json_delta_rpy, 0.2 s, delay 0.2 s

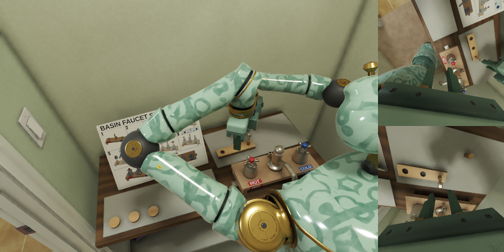R 514 48 993, -15 -8 -99, 44 -90 1, 32. L 322 186 1153, 0 -1 -100, 82 -57 1, 28. Base. Camera -97 381 1675, 71 -9 -70, -23 -97 -10

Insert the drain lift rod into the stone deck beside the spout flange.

{"right": {"position": {"x": -0.7, "y": 0.2, "z": -7.6}}, "left": {"position": {"x": -0.3, "y": 0.3, "z": -9.0}}}
